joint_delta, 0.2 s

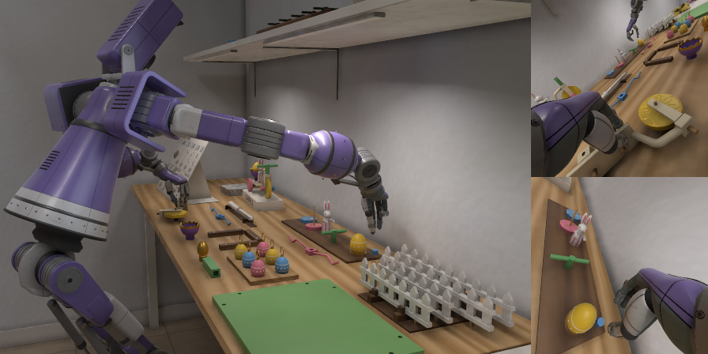R joints 88 71 -76 53 116 -43 -55, 534 -577 90, 5 -13 -99, 95 32 0, 33, tips 15 23 124, 23 71 126, 6 71 125, -10 40 67. L joints 36 46 -10 98 84 -69 -50, 462 241 47, 3 -17 -99, -50 85 -16, 2, tips 16 -39 124, 21 -58 127, 4 -54 125, -12 -52 121. Torso joints 432. Base. Camera -693 -1309 476, 72 68 -17, 69 -73 0

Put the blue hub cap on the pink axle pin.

R466474511463522515465501t500499500i500499499m500500500r500500500 L500499499499500500499498t499475488i499514495m501507496r500503499 B500500500
